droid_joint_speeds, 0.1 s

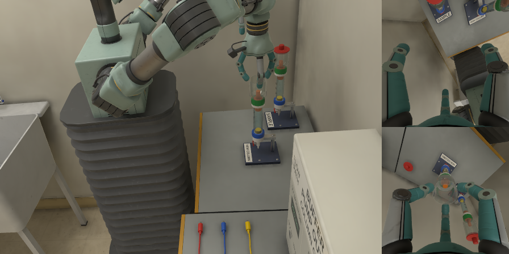R joints 135 26 -122 98 -79 94 120, 470 -136 312, 0 0 -100, 2 100 0, 53, tips 0 -34 146, 30 18 147, -30 18 147. L joints 130 23 -97 88 -98 125 -68, 447 96 409, 0 0 -100, 0 -100 0, 142, tips 0 82 147, 71 -41 147, -71 -41 147. Torso joints 434. Base. Camera 306 -1057 844, -5 80 -60, 99 -3 -12

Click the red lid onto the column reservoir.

[0.15, 0.14, -0.12, -0.21, -0.04, 0.29, -0.47, 0.75, 0.000, 0.000, 0.000, 0.000, 0.000, 0.000, 0.000, 0.000, 0.000, 0.00, -0.01, 0.00, -0.01, 0.00, 0.00, 0.00, 0.00, 0.000, 0.000, 0.000, 0.000, 0.000, 0.000, 0.000, 0.000, 0.000, 0.000, 0.000, 0.000, 0.00]
